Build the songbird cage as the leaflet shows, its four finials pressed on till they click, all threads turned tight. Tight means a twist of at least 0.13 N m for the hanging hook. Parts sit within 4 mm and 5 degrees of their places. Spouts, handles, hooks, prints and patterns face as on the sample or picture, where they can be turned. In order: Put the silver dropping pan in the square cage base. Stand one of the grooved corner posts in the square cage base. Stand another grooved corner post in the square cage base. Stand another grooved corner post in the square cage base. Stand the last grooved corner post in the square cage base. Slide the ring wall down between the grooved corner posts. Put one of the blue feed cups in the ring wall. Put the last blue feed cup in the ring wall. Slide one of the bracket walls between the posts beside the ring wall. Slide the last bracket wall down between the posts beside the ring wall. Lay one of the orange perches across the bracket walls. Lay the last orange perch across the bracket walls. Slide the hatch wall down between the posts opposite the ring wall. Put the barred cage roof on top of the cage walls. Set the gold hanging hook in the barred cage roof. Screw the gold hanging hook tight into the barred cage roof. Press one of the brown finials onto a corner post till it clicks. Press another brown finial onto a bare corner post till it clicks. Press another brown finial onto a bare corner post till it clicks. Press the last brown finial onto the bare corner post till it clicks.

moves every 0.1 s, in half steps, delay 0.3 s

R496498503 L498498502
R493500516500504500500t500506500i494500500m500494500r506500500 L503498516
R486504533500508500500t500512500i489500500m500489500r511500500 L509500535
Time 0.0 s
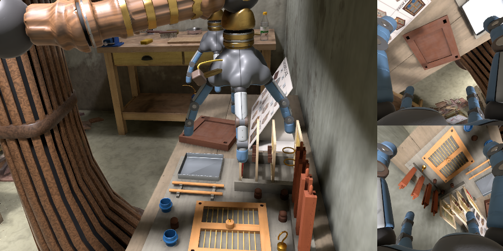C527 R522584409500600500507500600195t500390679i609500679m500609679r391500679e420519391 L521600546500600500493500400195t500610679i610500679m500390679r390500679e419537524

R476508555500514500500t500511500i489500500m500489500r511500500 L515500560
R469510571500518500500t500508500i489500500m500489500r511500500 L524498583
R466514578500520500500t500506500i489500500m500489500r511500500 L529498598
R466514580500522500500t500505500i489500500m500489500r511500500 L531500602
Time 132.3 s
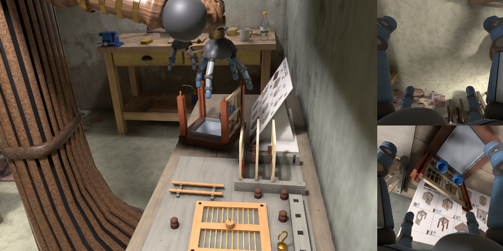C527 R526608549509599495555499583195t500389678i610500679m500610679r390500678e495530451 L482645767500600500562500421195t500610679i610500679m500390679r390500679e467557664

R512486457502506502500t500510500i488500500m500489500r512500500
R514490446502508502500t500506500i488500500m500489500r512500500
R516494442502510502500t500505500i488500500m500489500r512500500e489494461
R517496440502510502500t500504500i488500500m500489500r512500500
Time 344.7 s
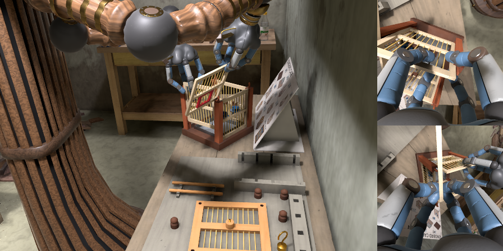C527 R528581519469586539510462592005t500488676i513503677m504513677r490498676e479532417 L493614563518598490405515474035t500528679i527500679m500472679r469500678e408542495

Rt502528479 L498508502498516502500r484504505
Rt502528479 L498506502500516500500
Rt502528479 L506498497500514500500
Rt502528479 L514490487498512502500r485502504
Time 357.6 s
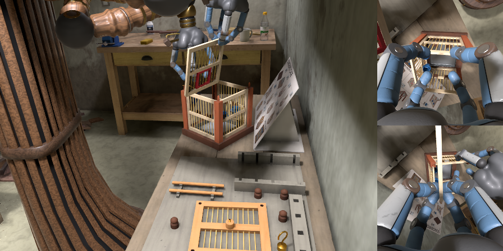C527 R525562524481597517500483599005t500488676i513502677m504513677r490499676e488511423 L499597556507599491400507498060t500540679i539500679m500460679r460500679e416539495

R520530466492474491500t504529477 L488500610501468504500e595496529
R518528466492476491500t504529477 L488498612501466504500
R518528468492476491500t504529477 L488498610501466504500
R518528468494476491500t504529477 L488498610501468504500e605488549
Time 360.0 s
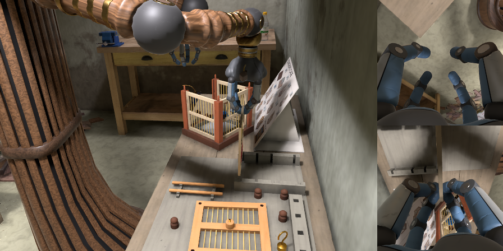C527 R539614502493600498448499585005t500488676i513502677m504513677r490499676e482529420 L488621691503600496487496401060t500540679i539500679m500460679r460500679e502542594

Rt504529477r530517476 L493532601504468501500e485502594
Rt504529477 L493532601504468501500e481502593
Rt504529477 L491530601504470499500e475500594
Rt504529477 L490530600504470499500e469502595
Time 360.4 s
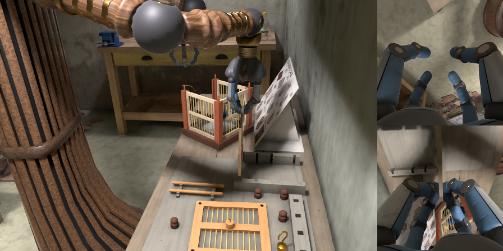C527 R539614502494600497448499585005t500488676i513502677m504513677r490499676e482529420 L486630717501600497514497401060t500540679i539500679m500460679r460500679e499544617

Rt504529477 L492530599504470499500e465500594
Rt504529477 L493530601504470499500e457500596
Rt504529477 L493526601504468499500e447500597
Rt504529477 L493524595504470499500e442496594
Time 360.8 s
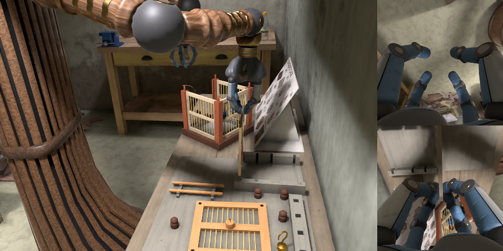C527 R539614502494600497448499585005t500488676i513502677m504513677r490499676e482529420 L484636736501600497534497406060t500540679i539500679m500460679r460500679e492544640

Rt504529477r530518476 L494522589504474499500e437496589
Rt504529477 L497516570506480499500e448498569
Rt504529477m486460466 L496508545504486499500
Rt504529477 L502500520504492499500
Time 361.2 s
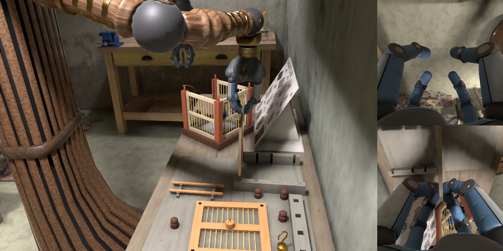C527 R539614502494600497448499585005t500488676i513502677m504513677r490499676e482529420 L482643758500600498554499416060t500540679i539500679m500460679r460500679e479543662

Rt504529477
Rt504529477 L502498498
Rt504529477
R496498499t504530477 L498498498
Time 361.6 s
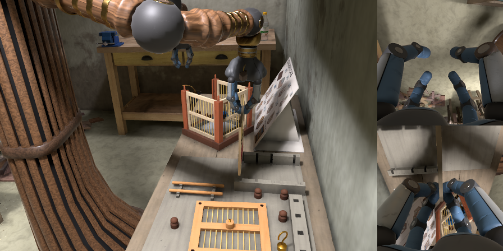C527 R539614502494600497448499585005t500488676i513502677m504513677r490499676e482529420 L481645767500600500562500422060t500540679i539500679m500460679r460500679e474542668

Rt504530477
Rt504529477
R497498496t504529477 L499496496
R499498492t504530477 L499494494
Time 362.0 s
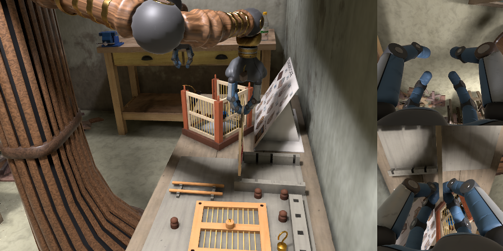C527 R539614502494600497448499585005t500488676i513502677m504513677r490499676e482529420 L481645767500600500562500422060t500540679i539500679m500460679r460500679e474543668

Rt504530477i459480462
Rt504530477
Rt504530477
Rt504530477
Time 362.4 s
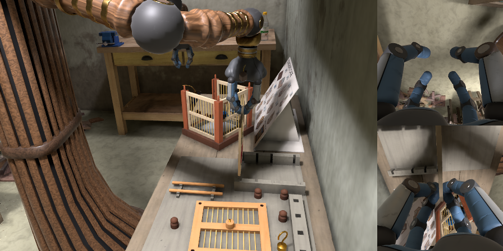C527 R539614501494600497448499586005t500488676i513502677m504513677r490499676e481529419 L482645767500600500562500422060t500540679i539500679m500460679r460500679e475542667

Rt504530477
R496502499500498500500t504530477
R496506499t504530477
R496510501500498500500t504530477
